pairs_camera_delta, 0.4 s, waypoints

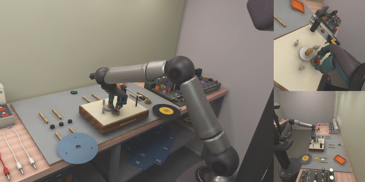R -110 87 1069, -11 91 41, 61 -26 74, 22, tips 15 27 124, 24 64 125, 6 64 125, -10 40 65, -21 39 59. Base. Camera 637, 11 -91 -41

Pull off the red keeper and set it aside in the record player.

position x=+0 y=+0 z=+0 rotation rx=+0.0 ry=+0.0 rz=+0.0 grip=-11 thumb thumb_x=+0 thumb_y=+6 thumb_z=+0 index index_x=+0 index_y=-5 index_z=+0 middle middle_x=+0 middle_y=-5 middle_z=+0 ring ring_x=+0 ring_y=+0 ring_z=+0 little little_x=+0 little_y=+0 little_z=+0 | base forward=+0 left=+0 turn_left=+0.0
